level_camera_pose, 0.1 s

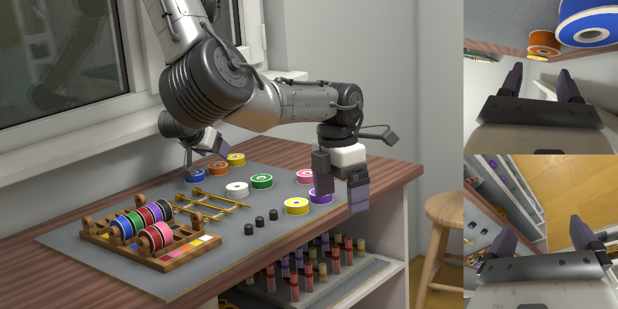R 151 481 1165, 0 100 0, 44 -1 -90, 94. L -99 554 1738, 43 64 63, -82 0 57, 60. Camera 628, -3 31 95, 100 10 0
R538620541500600500544499410094 L475638684543564563418500557060

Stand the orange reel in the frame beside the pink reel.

L475639684
